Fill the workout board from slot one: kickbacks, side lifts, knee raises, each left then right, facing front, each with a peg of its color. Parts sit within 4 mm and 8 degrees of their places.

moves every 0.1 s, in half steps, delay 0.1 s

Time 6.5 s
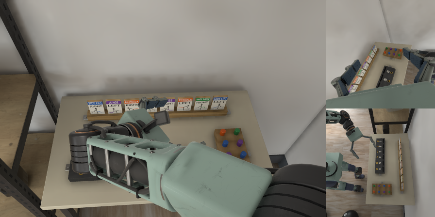C554 R516645346563553557561511421138e530560262

hold
B500498500
B502492500
B504485500
B505478500
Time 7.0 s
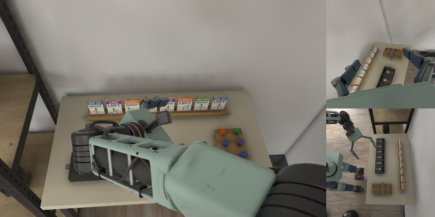C554 R519645347564553557561511421138e533560263

B506472500
B507469500
B507468500
B507469500
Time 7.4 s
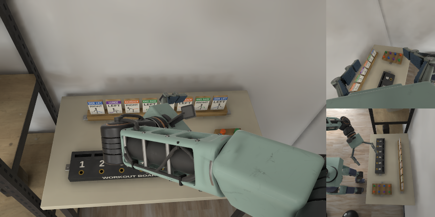C554 R532645352563553557561511421138e546560267

B506472501
B505477501
B504482500
B503489500
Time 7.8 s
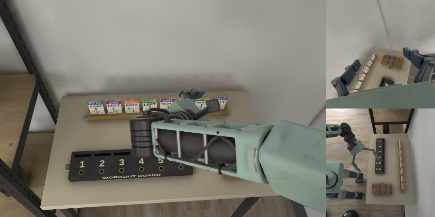C554 R542645355563553557561511422138e556560270

hold
hold
hold
hold
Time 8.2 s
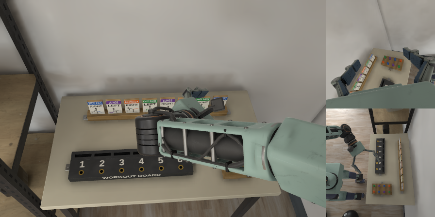C554 R542645355563553557561511422138e557560271

hold
hold
R493512526497488503492
R488526554492474506483
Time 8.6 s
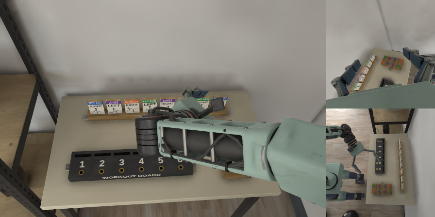C554 R542646357561554558564511424138e557560271

R485532567489468506500
R484532565489466506481
R483532564491464508500
R484530560492462506490
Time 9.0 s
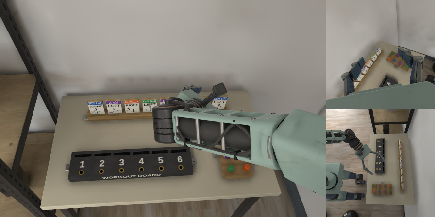C554 R539653372543561567580509440113e558560272

R486528556493462504500
R485526554491464502488
R486526553491464502500
R487526550494462502489
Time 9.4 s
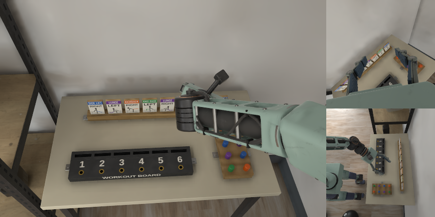C554 R535659384523566571593507463096e559560275

R489524546496462501500
R489520543496464501488
R489520543497462500500
R490520542497462500488
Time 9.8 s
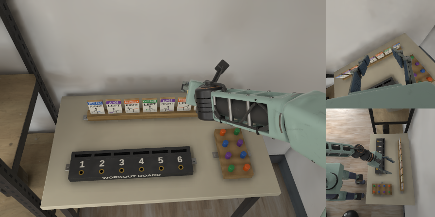C554 R533664393503568573599506490078e558561279

R491518536497464500500
R491516533499466498489e507506533
R492514525499472498500e524506535
R497510518499480498500e538506531
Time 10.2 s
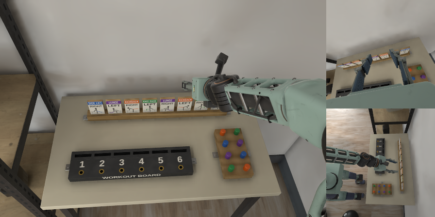C554 R531669400486570570599506515061e560562286

R497506515502482499500e543506527
R496504514502482499491e544506528
R494508518500478500500e555510535
R495510522500474500500e568518542
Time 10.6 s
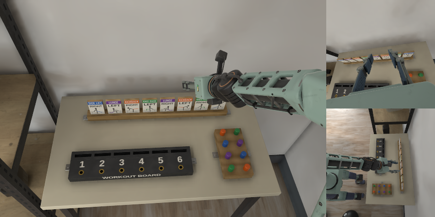C554 R530671403476571567596505529053e570564293

R495512522502472499491
R495512525502468499500
R492516525502464499489e576536551
R495518525501462502500e566540549
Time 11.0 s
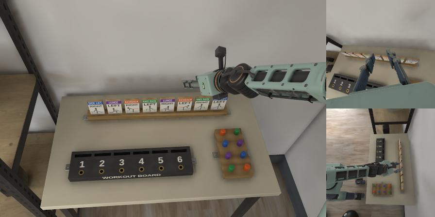C554 R529674408462571560586504550038e585570303

R495520522501462502494e555542545
R495520519503464500500e543540542
R495520519503464500500e533540543
R495522519504464502500e526540544
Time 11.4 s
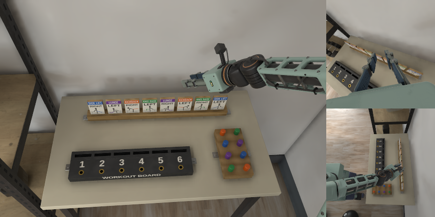C554 R528678413446570548569503572032e594579313

R496524517504464502500e516540544
R496524514503464503500e510542544
R497526513503464503500e504544546
R497528513503464503500e500546547
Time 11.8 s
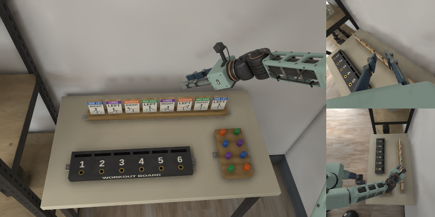C554 R527683416434567532546503589032e596588323

R497528513503466503500e494548546
R497530513504466505500e490554547
R498532510504466505500e485558548
R498534510504464505500e481564549
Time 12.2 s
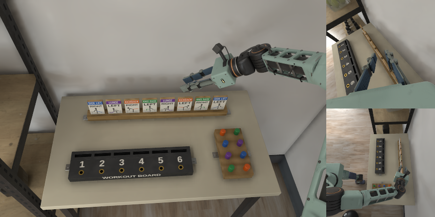C554 R527690418425565515520502598032e594600334

R498534510504464505500e478570549
R498538507502466506500e473578549
R499538506501468504500e468578542
R500522503500482503500
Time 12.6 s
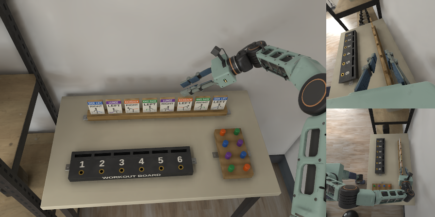C554 R527698420422562495494500600032e588617344

hold
hold
hold
R502520499502500499500
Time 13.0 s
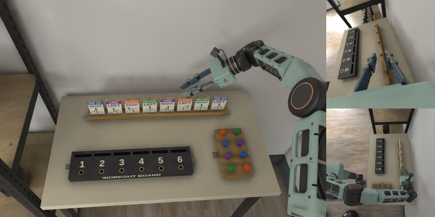C554 R527699420421561493492501600032e587619345

R503538497e488512507
R502548499
R500548500499500498490
R503542500
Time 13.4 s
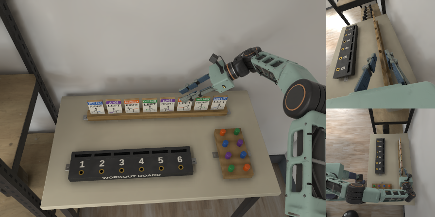C554 R527708420422562493492500600030e586623347

R500532500
R498516501
R500506500
hold
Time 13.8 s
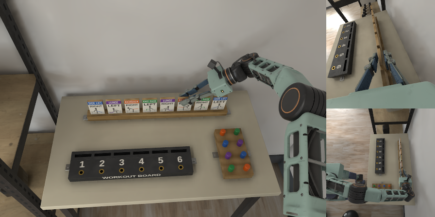C554 R527713420422562493491501600022e585626348

R500500500502500499478
hold
R500500500500500500500
hold
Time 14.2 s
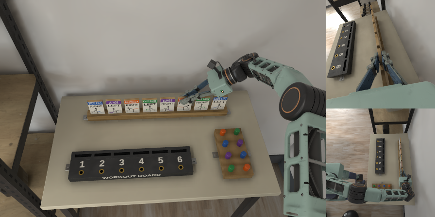C554 R527713420422563493491500600009e585625348

hold
R500500500
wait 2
R500478500
R502452499
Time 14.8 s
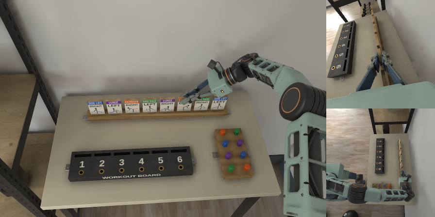C554 R527712420422562493492500600009e585624347

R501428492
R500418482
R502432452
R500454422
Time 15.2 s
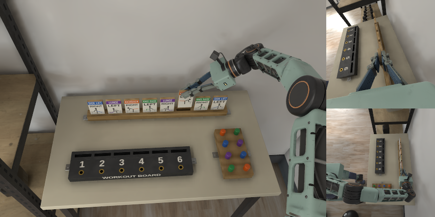C554 R527697417422563494492500600009e586609341

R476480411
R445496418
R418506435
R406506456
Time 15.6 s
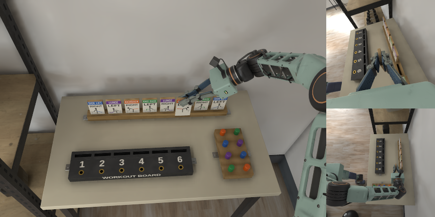C554 R520693399422562494492500600009e585596333

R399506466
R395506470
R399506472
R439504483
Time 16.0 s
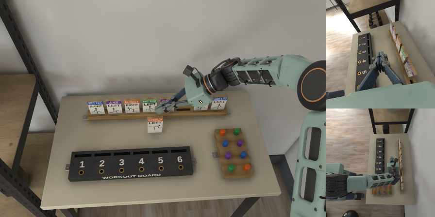C554 R497694391422562493491500600000e575594333

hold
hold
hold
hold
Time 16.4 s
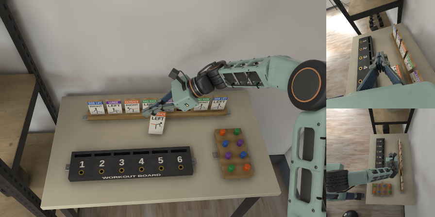C554 R492695390422562493492500600000e574594333

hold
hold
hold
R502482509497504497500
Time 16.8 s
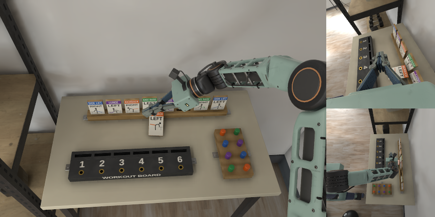C554 R492695390422562493492500600000e574594333

R507468518495510494540
R509474521492520491540
R511492522487528487540
R509498524486530486540
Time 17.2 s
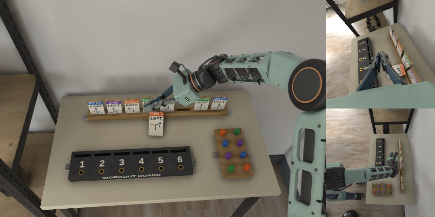C554 R494690393425566499503505600015e571589329

R509500524486530486540
R508502522484532484538
R508504522486532483500
R507510518487530485500
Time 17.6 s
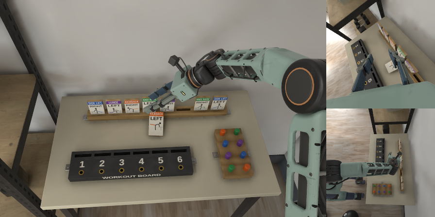C554 R496690399434575507527515595072e564585326

R507516518486532486500
R507520515484532484500
R505522512486530483500
R504522507486530483500
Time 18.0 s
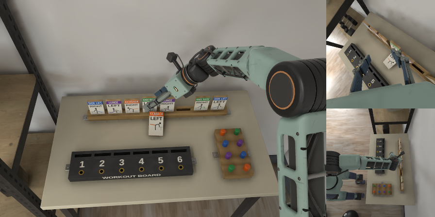C554 R497694402446583513551520584074e555585324

R504524507486532486500
R502524506486532486500
R502524506486530483500
R501524504486530483500
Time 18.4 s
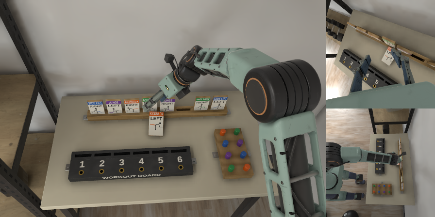C554 R498699404459590514571522567074e544587323

R503526503484532484500e438522494
R503526503486532486500e439526496
R501526502486530486500e439532496
R501526502484530484500e438540497
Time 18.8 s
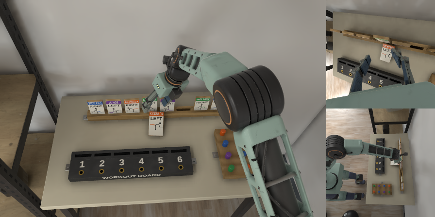C554 R499704404473596512587519546074e531593322

R500524500486530483500
R500524500487530485500
R503524500486532486500e460548508
R503526500484532484500e456560510
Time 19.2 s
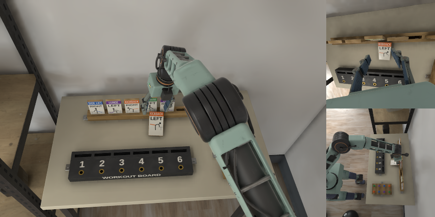C554 R499709405487599506597511522074e521603323

R500528500486528486500e466558512
R500532500491522489500
R501536502494514492500
R500526500496508495500
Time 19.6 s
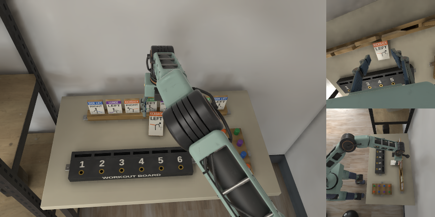C554 R499716405497600498600503502074e515614326

hold
R500498500501500502500
hold
R500504500
